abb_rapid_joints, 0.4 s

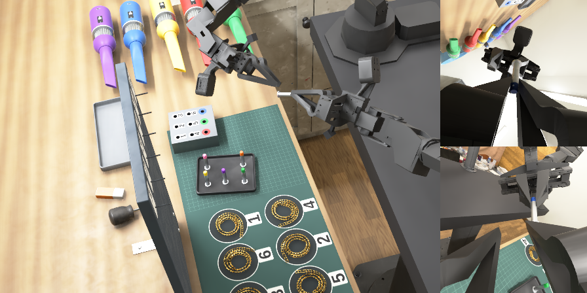R joints 16 25 90 64 104 10, 367 -197 159, -63 72 -28, 37 60 71, 30. L joints 74 32 85 -128 35 93, 330 -137 179, 68 -73 -5, 56 48 67, 7. Camera 517 615 989, -2 -63 -78, -98 16 -11
T_ROB_R: MoveAbsJ [16.1,25.3,89.8,63.9,104.4,10.3], vmax, fine, tool0;
T_ROB_R: g_MoveTo 29.6;
T_ROB_L: MoveAbsJ [74.1,31.7,84.7,-127.6,35.3,92.6], vmax, fine, tool0;
T_ROB_L: g_MoveTo 6.6;

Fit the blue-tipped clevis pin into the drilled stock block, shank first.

T_ROB_R: MoveAbsJ [16.7,25.2,90.2,64.1,103.8,10.2], vmax, fine, tool0;
T_ROB_L: MoveAbsJ [74.7,34.9,84.7,-141.9,42.9,100.8], vmax, fine, tool0;
T_ROB_L: g_MoveTo 0.0;
